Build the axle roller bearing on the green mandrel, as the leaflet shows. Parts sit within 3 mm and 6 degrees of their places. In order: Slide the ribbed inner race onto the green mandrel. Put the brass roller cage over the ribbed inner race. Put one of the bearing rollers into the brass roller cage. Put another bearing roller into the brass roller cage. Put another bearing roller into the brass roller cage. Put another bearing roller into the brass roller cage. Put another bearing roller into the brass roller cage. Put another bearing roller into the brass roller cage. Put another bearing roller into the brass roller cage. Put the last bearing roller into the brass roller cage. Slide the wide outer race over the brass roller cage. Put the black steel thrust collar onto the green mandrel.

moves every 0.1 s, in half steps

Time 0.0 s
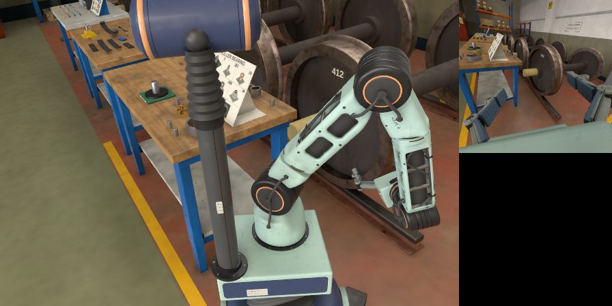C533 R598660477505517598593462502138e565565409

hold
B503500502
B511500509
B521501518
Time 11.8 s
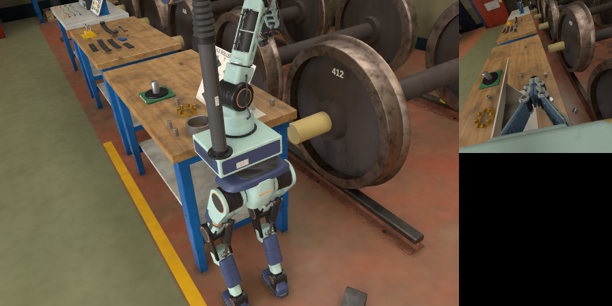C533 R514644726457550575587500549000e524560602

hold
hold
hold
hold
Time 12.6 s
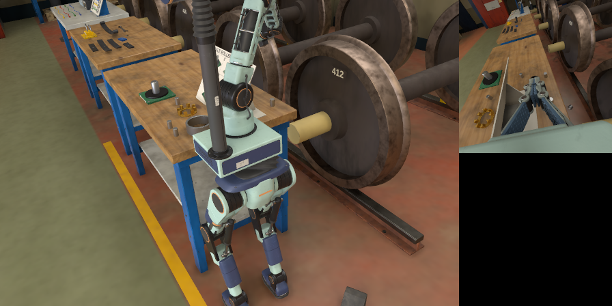C533 R514644726457550575587500549000e524560602

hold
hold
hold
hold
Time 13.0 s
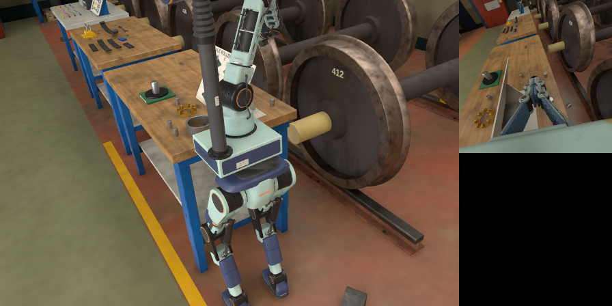C533 R514644726457550575587500549000e524560602

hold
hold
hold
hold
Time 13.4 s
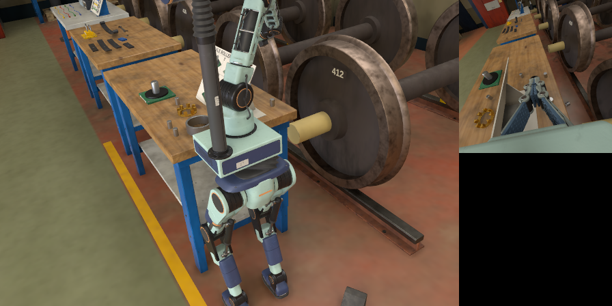C533 R514644726457550575587500549000e524560602

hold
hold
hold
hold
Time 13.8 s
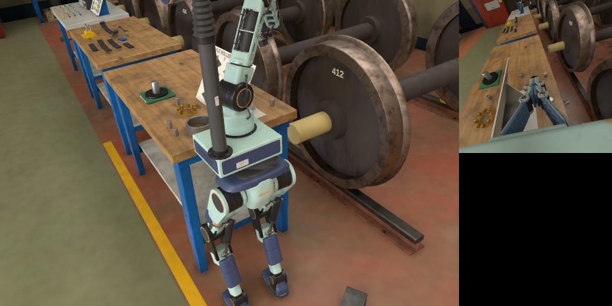C533 R514644726457550575587500549000e524560602

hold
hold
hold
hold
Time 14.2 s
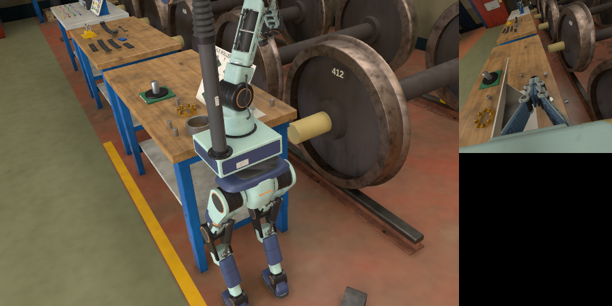C533 R514644726457550575587500549000e524560602

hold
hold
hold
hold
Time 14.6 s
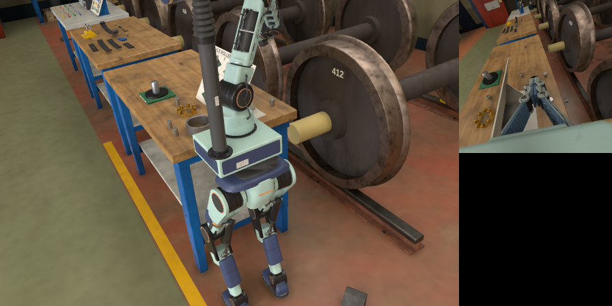C533 R514644726457550575587500549000e524560602

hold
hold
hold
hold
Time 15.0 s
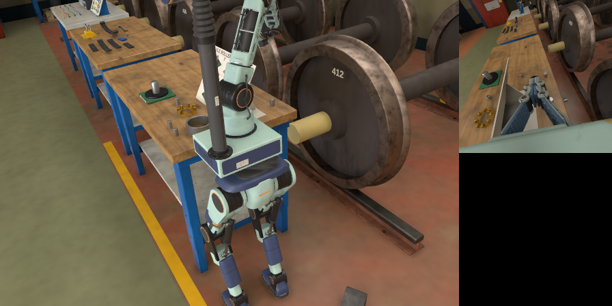C533 R514644726457550575587500549000e524560602

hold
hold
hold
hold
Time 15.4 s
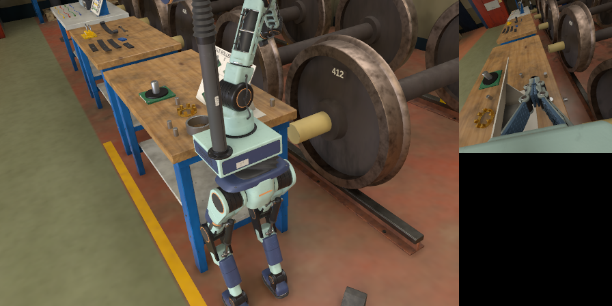C533 R514644726457550575587500549000e524560602

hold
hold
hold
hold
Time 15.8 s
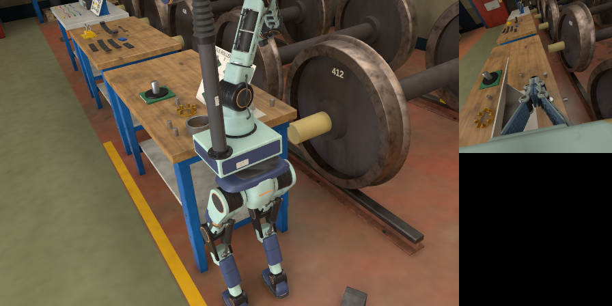C533 R514644726457550575587500549000e524560602

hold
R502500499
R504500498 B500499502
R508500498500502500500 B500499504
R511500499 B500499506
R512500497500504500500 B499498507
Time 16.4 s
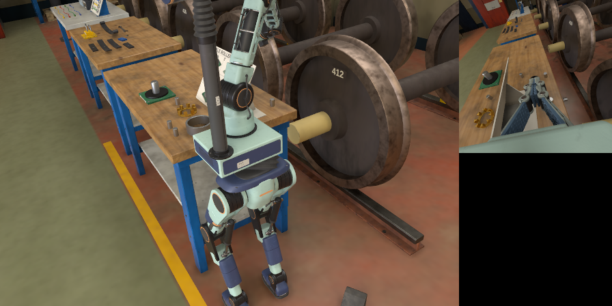C533 R514644726457550575587500549000e524560602

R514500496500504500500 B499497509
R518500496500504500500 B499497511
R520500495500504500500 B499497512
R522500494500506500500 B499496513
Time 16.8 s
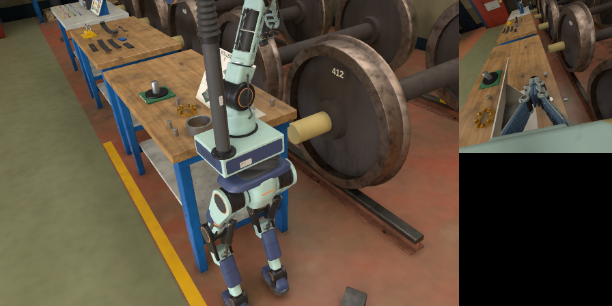C533 R515644726457550575587500549000e524559602

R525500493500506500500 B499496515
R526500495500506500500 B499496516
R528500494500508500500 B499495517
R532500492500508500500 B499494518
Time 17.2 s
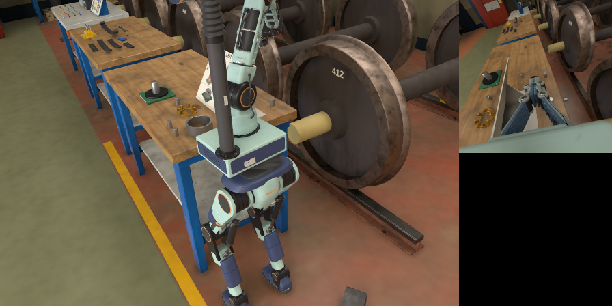C533 R514644726458550576587500549000e525559603

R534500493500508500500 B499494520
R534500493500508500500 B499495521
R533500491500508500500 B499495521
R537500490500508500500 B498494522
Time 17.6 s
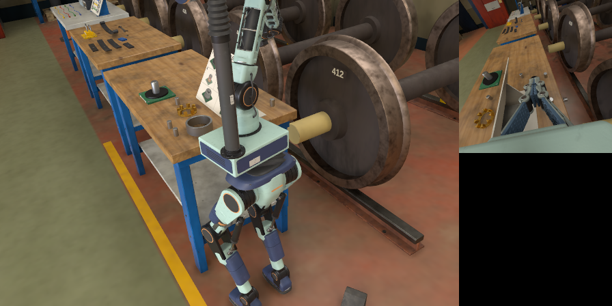C533 R514644726457550575587500549000e525558603

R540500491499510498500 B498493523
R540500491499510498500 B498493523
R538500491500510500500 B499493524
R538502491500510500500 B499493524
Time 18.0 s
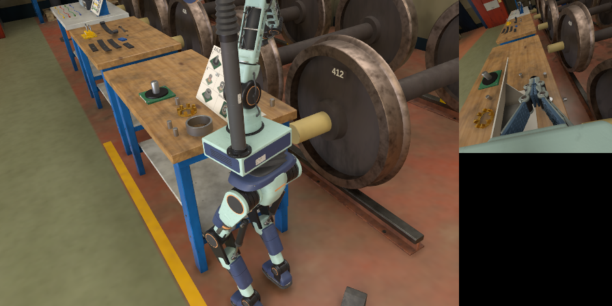C533 R515644726458550576587500549000e525557604

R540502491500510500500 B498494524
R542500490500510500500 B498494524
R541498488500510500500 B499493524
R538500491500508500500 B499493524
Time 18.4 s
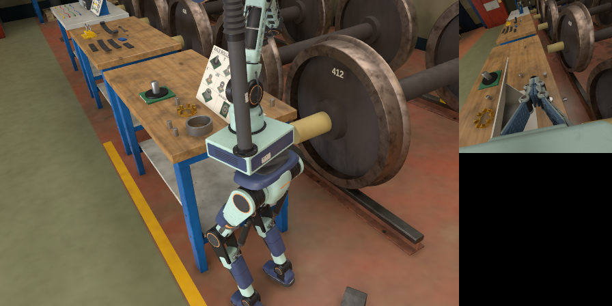C533 R514644726458550576587500549000e525557604

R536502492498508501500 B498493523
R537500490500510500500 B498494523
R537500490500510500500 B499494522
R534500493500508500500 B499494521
